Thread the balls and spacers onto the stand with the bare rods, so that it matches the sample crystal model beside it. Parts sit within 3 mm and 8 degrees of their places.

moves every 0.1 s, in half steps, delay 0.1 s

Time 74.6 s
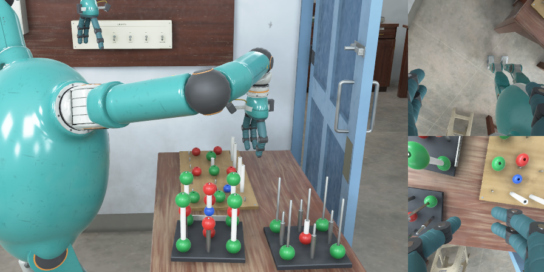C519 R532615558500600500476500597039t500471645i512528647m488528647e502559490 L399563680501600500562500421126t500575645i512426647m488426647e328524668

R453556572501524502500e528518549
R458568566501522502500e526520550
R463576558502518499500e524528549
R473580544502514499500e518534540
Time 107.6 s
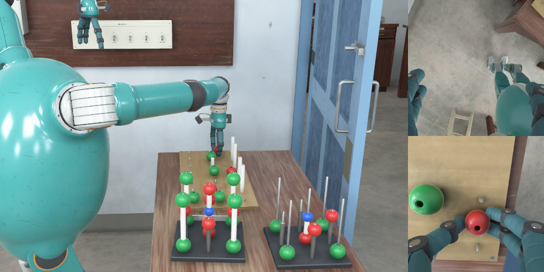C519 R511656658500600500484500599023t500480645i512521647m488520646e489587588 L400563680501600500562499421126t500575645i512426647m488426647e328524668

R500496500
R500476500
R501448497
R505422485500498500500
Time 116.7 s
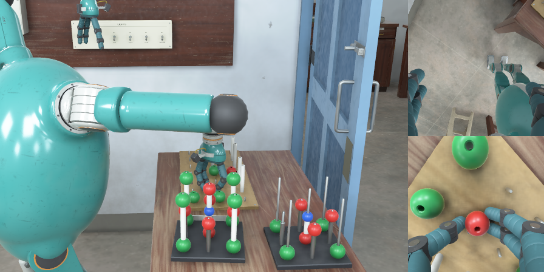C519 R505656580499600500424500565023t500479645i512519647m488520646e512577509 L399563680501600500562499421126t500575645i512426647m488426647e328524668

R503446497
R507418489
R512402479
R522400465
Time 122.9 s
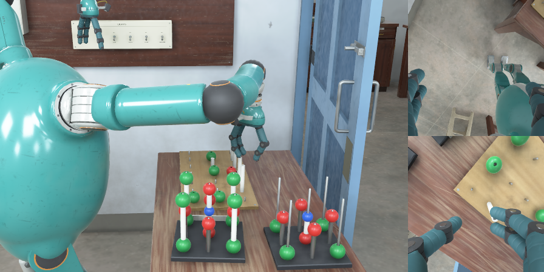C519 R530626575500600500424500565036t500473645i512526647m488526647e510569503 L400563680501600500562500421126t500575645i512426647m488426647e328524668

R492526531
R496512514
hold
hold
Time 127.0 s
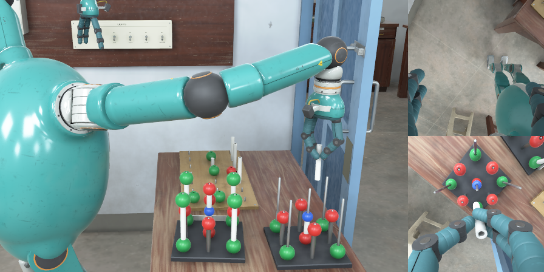C519 R569600512500600500424499565000t500491645i512504646m488511647e501560487 L400563680501600500562499421126t500575645i512426647m488426647e328524668

R545496423t500505498m500493497
R533500444
R521500463i500497499m500494498
R510500481
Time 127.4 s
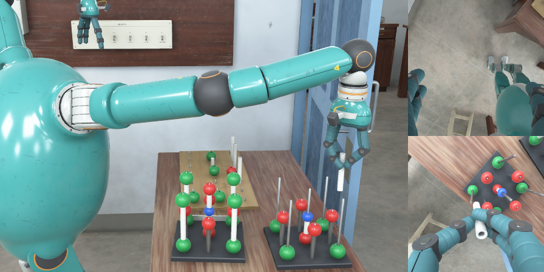C519 R577600497500600501424499565000t500492645i512503646m488510647e505561495 L400563680501600500562499421126t500575645i512426647m488426647e328524668

Rt500503499i500499500m500496499
hold
hold
R506514504m500495498
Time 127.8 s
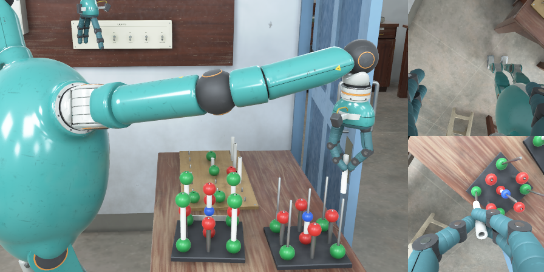C519 R578599496500600500424500565000t500491645i512502646m488511647e506561497 L399563680501600500562499421126t500575645i512426647m488426647e328524668

R508526510
R505528509
R503526501
R499526492
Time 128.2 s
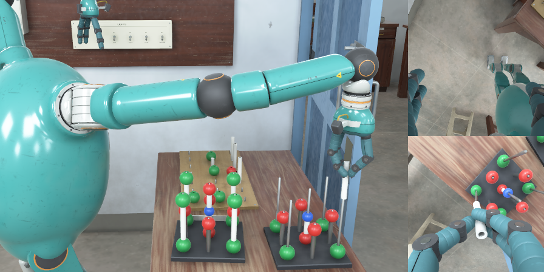C519 R579605497500600500424500565000t500491645i512503646m488511647e507563497 L400563680501600500562499421126t500575645i512426647m488426647e328524668

R500532487
R500544489
R501558496e493514481
R499570498
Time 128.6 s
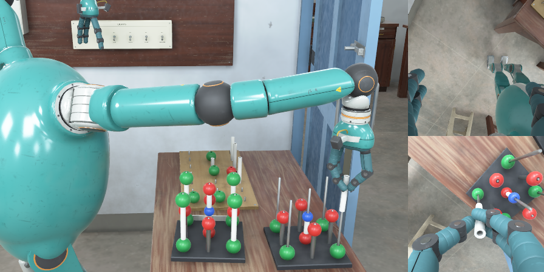C519 R579613495500600500424500565000t500491645i512503646m488511647e506566494 L399563680501600500562499421126t500575645i512426647m488426647e328524668

R499576498
R499572498t500505498i500498499m500494498
R501560497
R501542497
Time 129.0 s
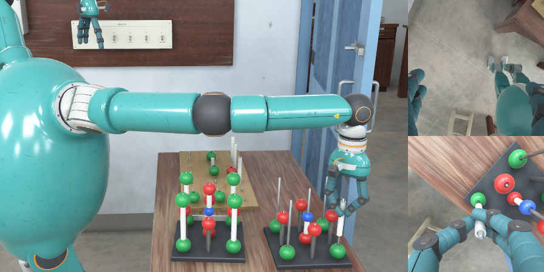C519 R579629495500600500424500565000t500492645i512503646m488511647e505571490 L400563680501600500562499421126t500575645i512426647m488426647e328524668

R499526498t500505498m500493498
R499512498
R499504498
hold
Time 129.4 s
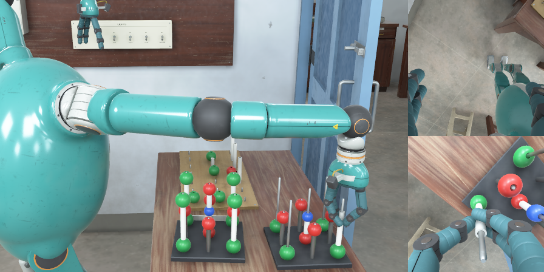C519 R579634495500600500424500565000t500492645i512503646m488511647e505573490 L399563680501600500562499421126t500575645i512426647m488426647e328524668

hold
R499502498i500498499
R501504497t500500499i500503500m500498498
Rt500491500i500513501m500506499
Rt500485501m500511500
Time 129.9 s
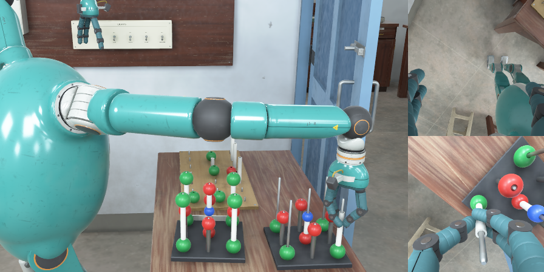C519 R579634495500600500424500565000t500492645i512503645m488511647e505574490 L399563680501600500562499421126t500575645i512426647m488426647e328524668

R500498500t500486501i500515501m500511500
R498492501i500516500m500510500
R501482502i500509500m500504500
R501472502m500501500
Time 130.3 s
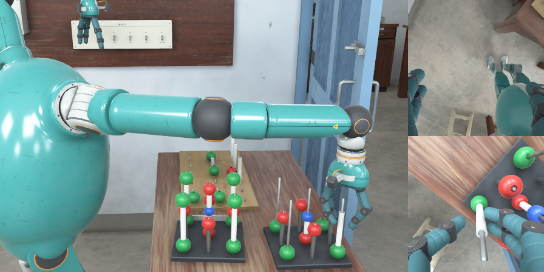C519 R579633495500600500424500565027t500477646i512521646m488523647e505573490 L400563680501600500562500421126t500575645i512426647m488426647e328524668

R499460503
R498446505
R493430522
R485422541
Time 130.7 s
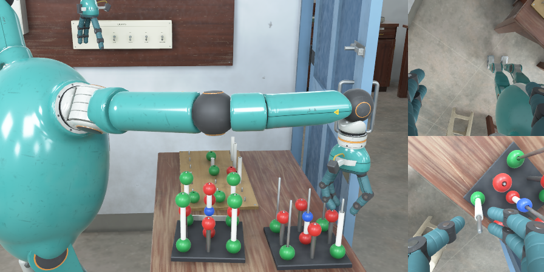C519 R579623496500600500424500565029t500477646i512523646m488523647e504570490 L400563680501600500562500421126t500575645i512426647m488426647e328524668

R473444567
R465472587e490478489
R462494596
R463506598
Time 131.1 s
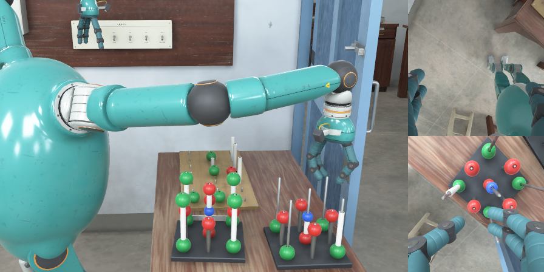C519 R572613512501600499424501565029t500477646i512523646m488523647e502564488 L399563680501600500562500421126t500575645i512426647m488426647e328524668

R463514598
R463514598
R461512599
R461512599
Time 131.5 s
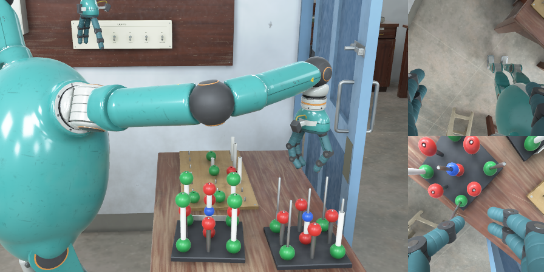C519 R564615534500600499424501565029t500477646i512523646m488523647e503565489 L400563680501600500562500421126t500575645i512426647m488426647e328524668

R462512596e518504532
R460512597e520504539
R461512599e520510544
R462510596e519510548
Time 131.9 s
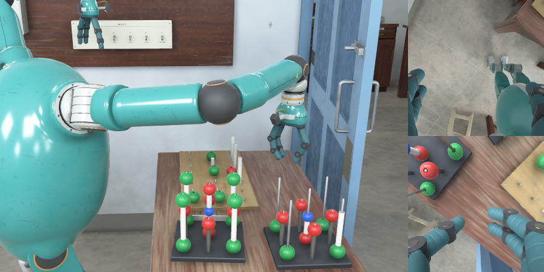C519 R555618555500600499424501565029t500477646i512523646m488523647e507566497 L400563680501600500562500421126t500575645i512426647m488426647e328524668

R460514597
R461514599
R461512599
R460510597
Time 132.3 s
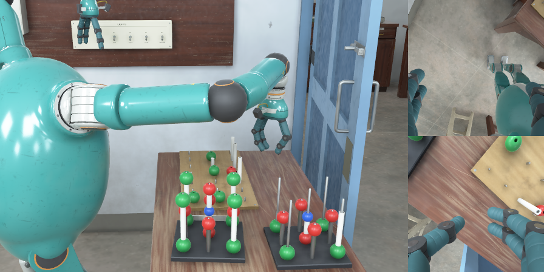C519 R546621577500600499424501565029t500477646i512523646m488523647e512569509 L400563680501600500562500421126t500575645i512426647m488426647e328524668

R460510597
R462514596e508508576
R462514596e504506577
R460512597e499508581
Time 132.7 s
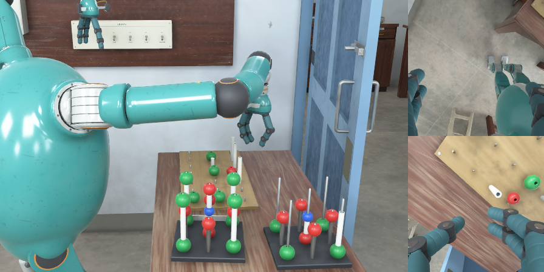C519 R537623598500600499424501565029t500477646i512523646m488523647e514572525 L400563680501600500562500421126t500575645i512426647m488426647e328524668

R460512597e494510585
R462514596e488510585
R465524587e486514579
R469528575e484516567
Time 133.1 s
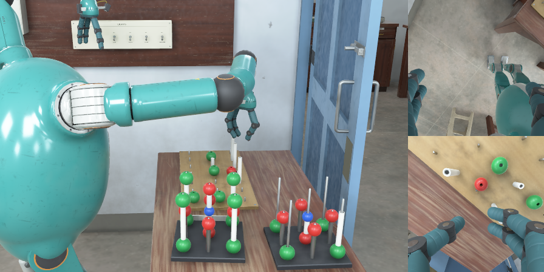C519 R528626619500600499424501565029t500477646i512523646m488523647e513574545 L399563680501600500562500421126t500575645i512426647m488426647e328524668

R481534547e487518543
R491530522502500499500
R498518505
R498506501
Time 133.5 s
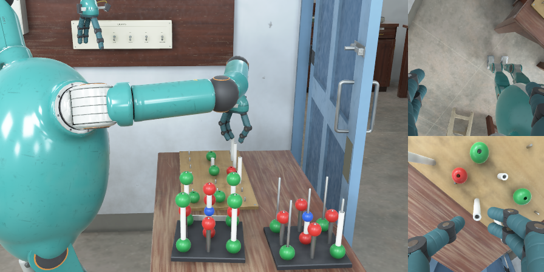C519 R525633628500600499424500565029t500477646i512523646m488523647e510577555 L399563680501600500562499421126t500575645i512426647m488426647e328524668

R500500500
hold
R500502500t500504500i500497500m500496500
R502516499t500505500i500496500m500495500
R504532501t500505500i500496500m500495500
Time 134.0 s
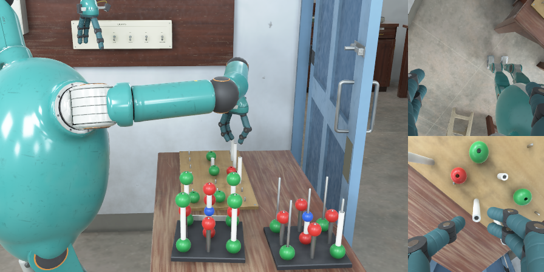C519 R525634628500600500424500565026t500478646i512522646m488521647e510578555 L399563680501600500562499421126t500575645i512426647m488426647e328524668

R506536500t500505500i500496500m500495500
R504530499t500505500i500496500m500495500
R502524499t500505500i500496500m500495500
R500518500t500505500i500496500m500495500
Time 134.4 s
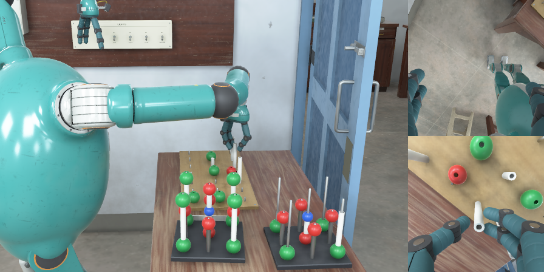C519 R526641628500600500424500565015t500484646i512517646m488516647e510582555 L400563680501600500562499421126t500575645i512426647m488426647e328524668

R500510500t500505500i500496500m500495500
Rt500505500i500496500m500495500
Rt500505500i500496500m500495500
Rt500505500i500496500m500495500
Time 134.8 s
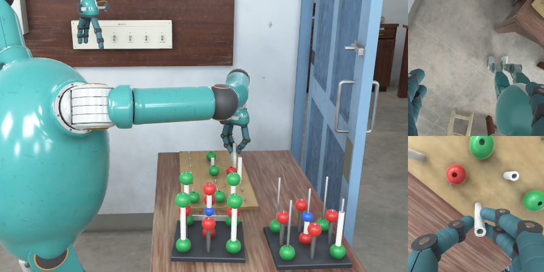C519 R526643628500600500424500565005t500490646i512513646m488510647e510583555 L400563680501600500562499421126t500575645i512426647m488426647e328524668

Rt500500499i500501500m500494500
Rt500503498i500498499m500498499
Rt500506497i500495498m500497498
R500496500m500499498
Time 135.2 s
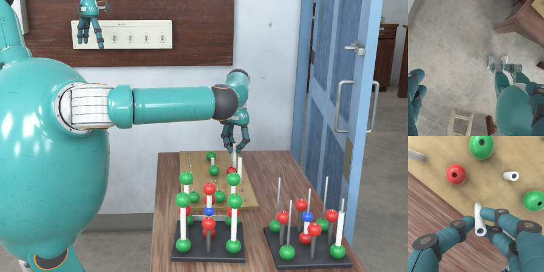C519 R526643628500600500424500565002t500491645i512513647m488507647e510583555 L400563680501600500562499421126t500575645i512426647m488426647e328524668

R500474500t500505498
R502450495
R515438469
R530438441
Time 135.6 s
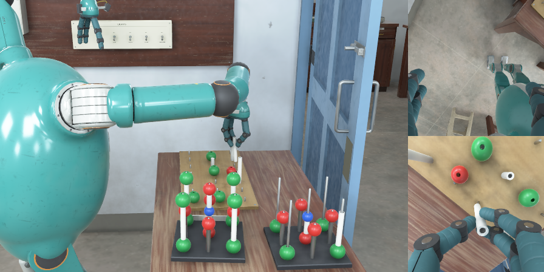C519 R526635627500600500424500565000t500493645i512512647m488507646e510580555 L399563680501600500562499421126t500575645i512426647m488426647e328524668

R540448420e518466430
R543454413
R545458410
R545458410
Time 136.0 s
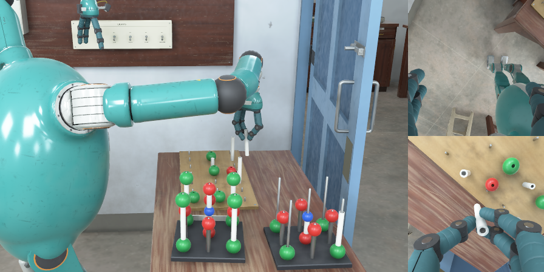C519 R535624609500600500424500565000t500493645i512512647m488507646e514574540 L400563680501600500562499421126t500575645i512426647m488426647e328524668

R545458410
R545458410
R545458410
R545458410e490474442
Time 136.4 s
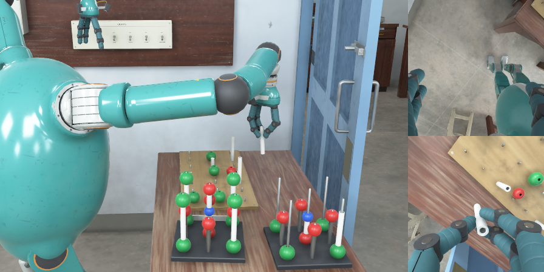C519 R545615589500600500424500565000t500493645i512512647m488507646e514569524 L399563680501600500562499421126t500575645i512426647m488426647e328524668

R545458410e488474447
R545460410e487478452
R546464407
R546470407
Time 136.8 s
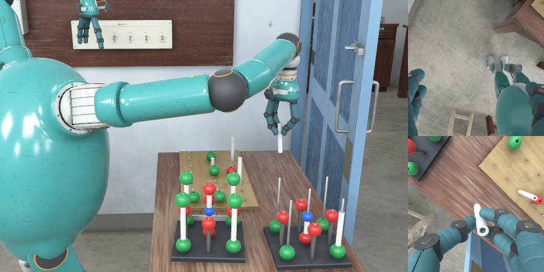C519 R555606569500600500424500565000t500493645i512512647m488507646e512564512 L399563680501600500562499421126t500575645i512426647m488426647e328524668

R547472405
R546480403t500503499i500494498m500499500
R546486403
R547490405
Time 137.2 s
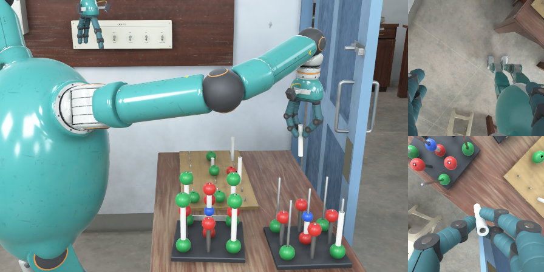C519 R565600548500600500424500565000t500493645i512512647m488507646e509562504 L399563680501600500562499421126t500575645i512426647m488426647e328524668

R546494407
R540498416
R529500439
R520500461t500505498i500494497
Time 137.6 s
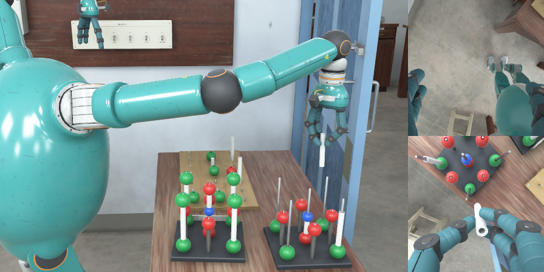C519 R575599529500600501424499565000t500492645i512512646m488507646e508562502 L400563680501600500562499421126t500575645i512426647m488426647e328524668

R509500482t500504499i500494498
R502500495t500503499i500495498
hold
hold
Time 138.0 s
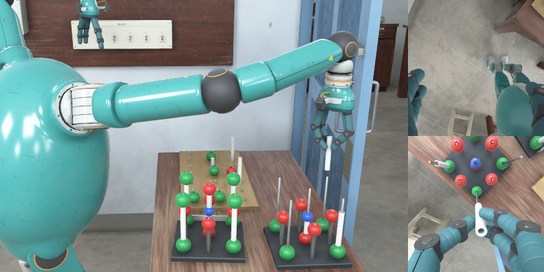C519 R577599525500600500424500565000t500492645i512512646m488507646e509562503 L399563680501600500562499421126t500575645i512426647m488426647e328524668

R502510499
R502522499e501502496
R502528499e497504492
R502526499
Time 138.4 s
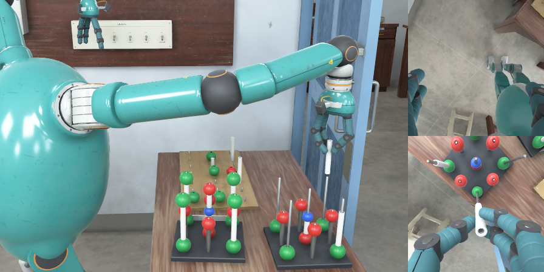C519 R577602525500600500424500565000t500492645i512512646m488507646e509562502 L399563680501600500562499421126t500575645i512426647m488426647e328524668

R502528499
R503532501
R500544500
R500558500
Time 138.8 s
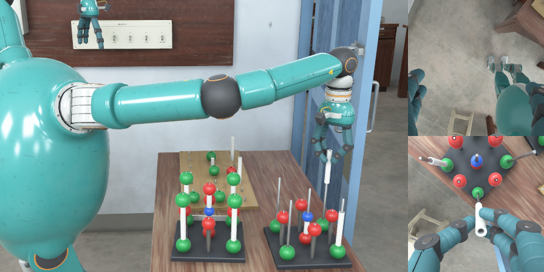C519 R577609526500600500424500565000t500492645i512512646m488507646e508564501 L400563680501600500562499421126t500575645i512426647m488426647e328524668

R501570497
R501574497
R500570500
R500560500t500504498i500494498
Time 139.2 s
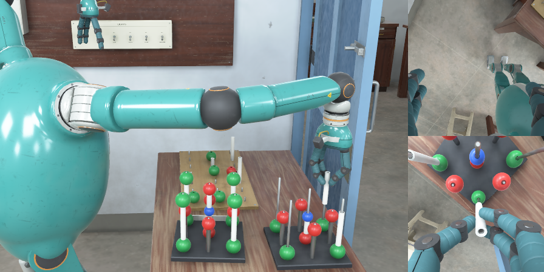C519 R577625525500600500424500565000t500492645i512512646m488507646e508570498 L400563680501600500562499421126t500575645i512426647m488426647e328524668

R499544498
R499528498
hold
R500504500
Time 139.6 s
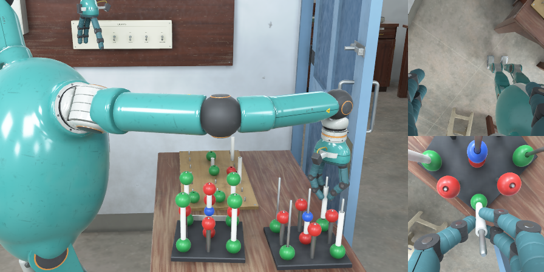C519 R577633525500600500424500565000t500493645i512512646m488507646e508574497 L399563680501600500562499421126t500575645i512426647m488426647e328524668

Rt500505498
hold
Rt500504498i500495498
R499502498t500501500i500498500m500499500
R499504498t500499500i500501500m500501500
Rt500497500i500502500m500502500
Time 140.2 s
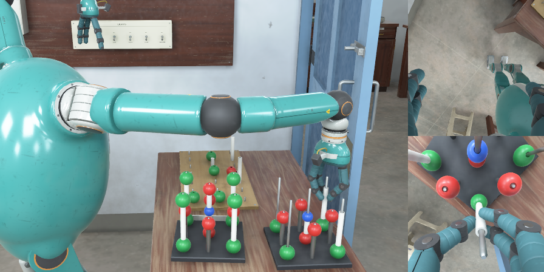C519 R577633525500600500424500565000t500492645i512512646m488507646e508574497 L400563680501600500562499421126t500575645i512426647m488426647e328524668

Rt500496500i500503500m500504500
R500496500t500495500i500504500m500505500
R500490500t500487500i500513500m500515500
R500482500t500488500i500513500m500517500
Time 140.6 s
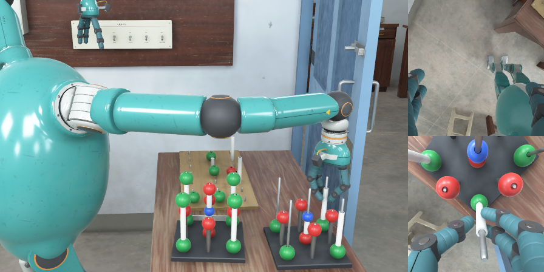C519 R577634525500600500424500565007t500488645i512515647m488510646e508574497 L400563680501600500562499421126t500575645i512426647m488426647e328524668

R500474500i500507500m500513500
R500460500i500500499m500504500e499478503
R499444503i500497500m500499500
R489432517
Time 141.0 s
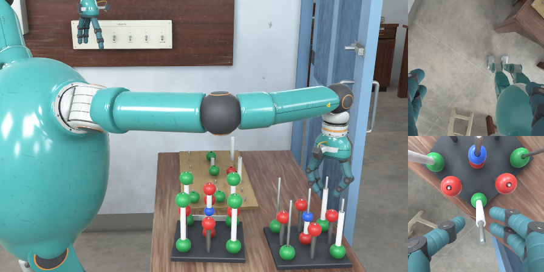C519 R577628525500600500424500565031t500477645i512525646m488525646e508572497 L400563680501600500562500421126t500575645i512426647m488426647e328524668

R477432536
R460458561
R446486583
R441500591
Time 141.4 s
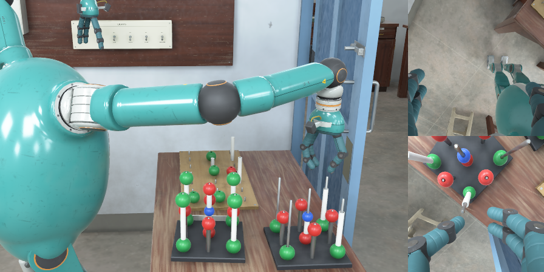C519 R572615533500600500424500565029t500477645i512523647m488523646e507566497 L399563680501600500562499421126t500575645i512426647m488426647e328524668

R439502592e503494509
R439500592
R438500590
R440506589
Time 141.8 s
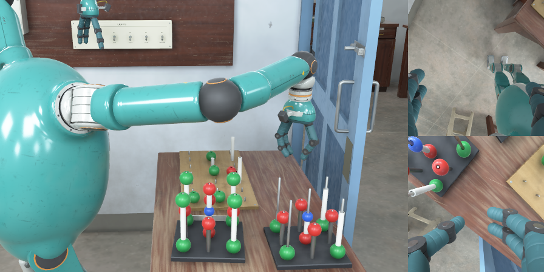C519 R559615553500600499424501565029t500477645i512522647m488523646e508566499 L400563680501600500562500421126t500575645i512426647m488426647e328524668

R440512589
R440520589
R442528588e514510546
R443538586
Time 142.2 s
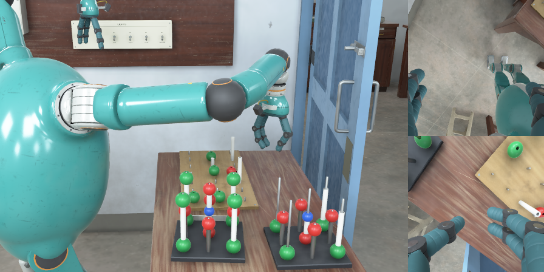C519 R545617572500600499424501565029t500477645i512522647m488523646e511568507 L400563680501600500562500421126t500575645i512426647m488426647e328524668

R444544581
R449550573
R457548564
R468538547
